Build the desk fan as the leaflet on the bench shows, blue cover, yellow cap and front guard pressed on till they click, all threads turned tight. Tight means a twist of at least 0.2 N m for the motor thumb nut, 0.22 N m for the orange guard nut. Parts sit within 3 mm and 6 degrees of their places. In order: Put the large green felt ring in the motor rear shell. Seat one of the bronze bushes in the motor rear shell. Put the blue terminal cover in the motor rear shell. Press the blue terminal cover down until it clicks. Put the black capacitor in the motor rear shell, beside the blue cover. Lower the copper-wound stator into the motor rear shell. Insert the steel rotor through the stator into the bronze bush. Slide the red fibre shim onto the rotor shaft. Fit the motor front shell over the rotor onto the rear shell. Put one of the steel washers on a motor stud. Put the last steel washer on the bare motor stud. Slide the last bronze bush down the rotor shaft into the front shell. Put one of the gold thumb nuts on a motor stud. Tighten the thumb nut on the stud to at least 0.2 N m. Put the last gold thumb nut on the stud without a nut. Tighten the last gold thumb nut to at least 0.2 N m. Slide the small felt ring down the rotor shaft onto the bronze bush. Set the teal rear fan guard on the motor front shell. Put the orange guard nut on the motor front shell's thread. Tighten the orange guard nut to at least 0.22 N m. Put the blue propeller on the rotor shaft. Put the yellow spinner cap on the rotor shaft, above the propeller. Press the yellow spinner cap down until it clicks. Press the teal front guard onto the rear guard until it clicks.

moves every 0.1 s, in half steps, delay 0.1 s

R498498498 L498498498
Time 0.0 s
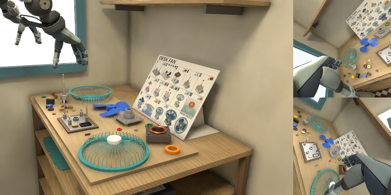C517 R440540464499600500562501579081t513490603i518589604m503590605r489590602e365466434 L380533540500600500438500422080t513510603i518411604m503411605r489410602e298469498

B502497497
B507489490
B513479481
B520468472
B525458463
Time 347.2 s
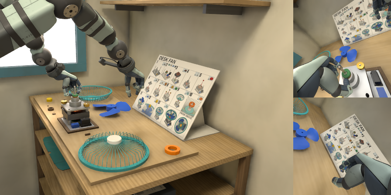C517 R489575507499600500568501574017t512519604i513560606m505537562r491534555e446493432 L429584522526595484451499413018t513482590i514439592m506464560r492465553e380481527

hold
hold
L498478500
L498454498
L498432498
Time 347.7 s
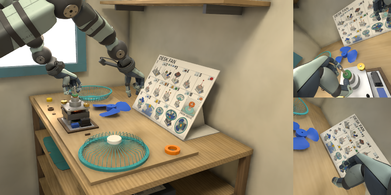C517 R490575507499600500568501574017t512519604i513560606m505537562r491534555e446493432 L429581522526595484451499413018t513482590i514439592m506464562r492466555e378480527

L496424499
L498446498
hold
L500498500
hold
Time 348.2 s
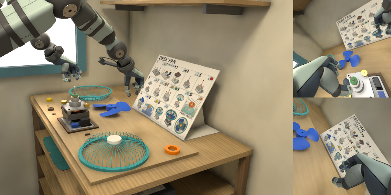C517 R489575507499600500568501574017t512519604i513560606m505537562r491534555e446493432 L429569522526595484451499413018t513482590i514439592m506464562r492466555e367472528

hold
hold
hold
hold
B500496500
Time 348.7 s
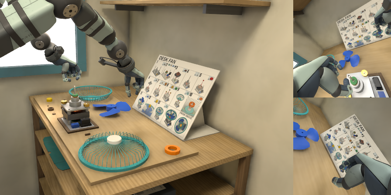C517 R489575507499600500568501574017t512519604i513560606m505537562r491534555e446493432 L429569522526595484451499413018t513482590i514439592m506464562r492466555e367472528

B500484500
B501470500
B501460500
B500460500
B500469500
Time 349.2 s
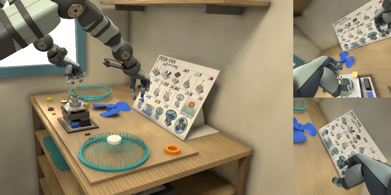C517 R496575496499600500568501574017t512519604i513560606m505537562r491534555e452493423 L436569511526595484451499413018t513482590i514439592m506464562r492466555e373472518

B500485500
hold
hold
hold
hold
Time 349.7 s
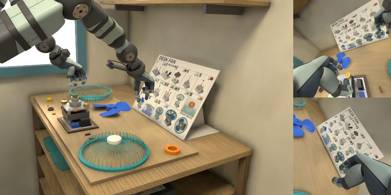C517 R498575493499600499567501574017t512519604i513560606m505537562r491534555e455493417 L438569507526595484451498413018t513482590i514439592m506464562r492466555e377472512

hold
hold
hold
hold
hold
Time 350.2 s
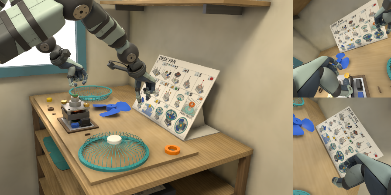C517 R499575491499600500568501574017t512519604i513560606m505537562r491534555e456493416 L439569506525595484451499413018t513482590i514439592m506464562r492466555e377472512

hold
Lt501500501i499500501m500500501
Lt501504506i499494507m499499509
Lt500513513i501484513m499492526
Lt500523512i505476510m499469538
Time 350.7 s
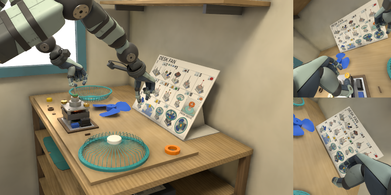C517 R499575491499600500567501574017t512519604i513560606m505537562r491534555e456493416 L439569506526595484451499413022t514484595i513435597m505464568r492466555e377472512

Lt499523506i504482504m501449532
Lt499515500i504490499m501459515
Lt499507498i503496499m501475502
Lt499503499
hold
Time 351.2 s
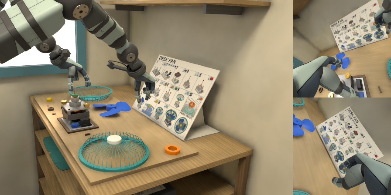C517 R499575491499600500567501574017t512519604i513560606m505537562r491534555e456493416 L439569506526595484451499413080t513509603i519412604m505413605r492466555e377472512

hold
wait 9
L496476503504502497500t500493501i500506501m500503500
L496454513509504496500t500490501i500510501m500506500
L495452544515508493500t500488501i500512501m500509500
L493466577519510492500t500489500i500511500m500510500
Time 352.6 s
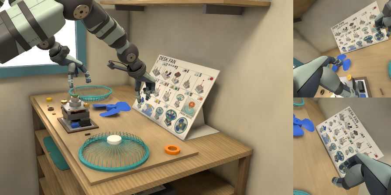C517 R499575491499600500567501574017t512519604i513560606m505537562r491534555e456493416 L439564507527595487450502413077t512505604i520417605m506414605r492466555e373470511

L491492598521510492500t500489500i500510500m500511500
L492518604521510492500t500488500i500510500m500511500
L492530604521512492500t500488500i500511500m500511500
L492530604521512492500t500490500i500505500m500511500
L488530602520510490500t500497500i500505500m500510500
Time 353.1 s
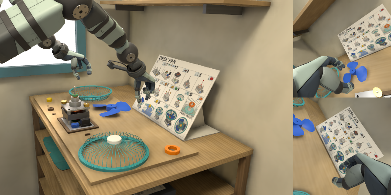C517 R499575492499600500567501574017t512519604i513560606m505537562r491534555e456493416 L437564532533594501442521421042t512487604i520434605m506431605r492466555e365474527

L481532600520510490500t500498500i500504500m500505500e438572596
L469534598523510491500t500501500i500501500m500499500e413584595
L458534594523510491500t500495500i500502500m500501500r500500499
L445534582521512492500t500499500r499500500e376594562
L435532574521512492500t500498500r499500500e381588538
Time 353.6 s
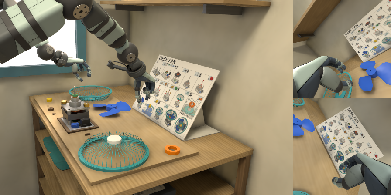C517 R499575492499600500567501574017t512519604i513560606m505537562r491534555e456493416 L432573559541590515438540432031t512482604i520439605m506438605r492466555e344493550

L431530571521512492500r500500501e388590520
L428532569520512490500e414574507
L428538568522512489500e458542502
L428544568523512491500e499522506
L440558555521510492500e503548514
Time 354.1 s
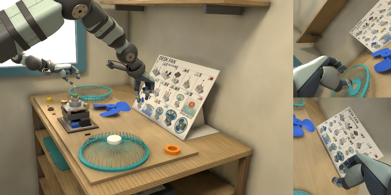C517 R499575492499600500567501574017t512519604i513560606m505537562r491534555e456493416 L414582580551582526436556447028t513481604i520440605m505440605r492466556e320512555

L453570542521510492500e474594511
L470568524515508493500e436626495
L484554509511504494500e414634468
L494530499e439596469
Le474542485
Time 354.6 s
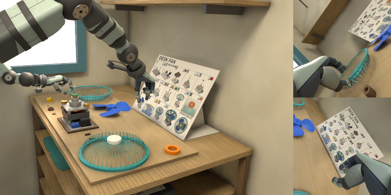C517 R499575492499600500567501574017t512519604i513560606m505537562r491534555e456493416 L403598591558574534436567462028t512481604i520440605m505440605r492466556e310535554

hold
hold
L505504503
L511514506e476570472
L515516505e482576471
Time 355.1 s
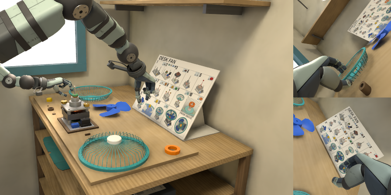C517 R499575492499600500568501574017t512519604i513560606m505537562r491534555e456493416 L404600591558574535436567462028t512481604i520440605m505440605r492466556e306543552

L515514503
L513512502
L510510500
hold
hold
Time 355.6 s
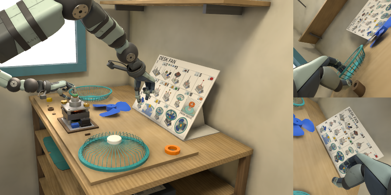C517 R499575492499600500567501574017t512519604i513560606m505537562r491534555e456493416 L408605592558574535437567462028t512481604i520440605m505440605r492466556e304556547

hold
Lt500497500i500503500m500503500
L500498498t500496500i500504500m500504500
Lt500496500i500504500m500504500
Lt500496500i500504500m500504500
Lt500496500i500504500m500504500
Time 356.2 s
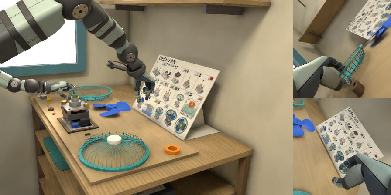C517 R499575492499600500567501574017t512519604i513560606m505537562r491534555e456493416 L408605593558574535437567462021t513477604i520444605m505444605r492466556e304557547

Lt500496500i500504500m500505500
Lt500496500i500505500m500505500
Lt500496500i500505500m500505500
Lt500496500i500505500m500505500
Lt500496500i500505500m500505500
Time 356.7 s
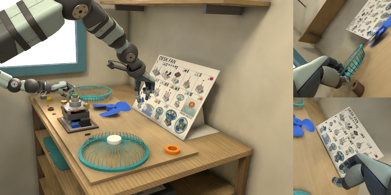C517 R499575492499600500567501574017t512519604i513560606m505537562r491534555e456493416 L408605593558574535437567462008t513471604i520451605m505451605r492466556e304557547

Lt500496500i500505500m500505500
Lt500496500i500505500m500505500
L500494498t500495499i499503499m500503499
L500490498t502482492i497508496m499508495r500500498
L498484498t504470483i496514492m498512491
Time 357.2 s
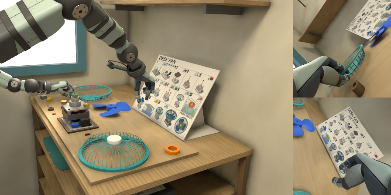C517 R499575492499600500567501574017t512519604i513560606m505537562r491534555e456493416 L408605593558574535437567462001t513469605i521455606m506456606r492466556e304556547

L498476498t505466479i496514491m498513491r500500497
L498468498t506467481i498514492m498516490
L497462496i498516492m497518490r500500498
L499468496t506470483m497519489r500500498
Lr500500498
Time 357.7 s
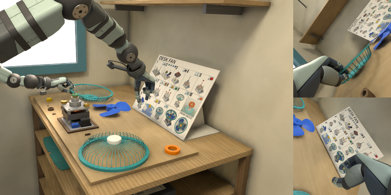C517 R499575492499600500567501574017t512519604i513560606m505537562r491534555e456493416 L408599593558574534436567462000t512465603i520457605m505455606r492466552e304548550

hold
Lt506469482r500500498
hold
hold
Li495514493r500499498
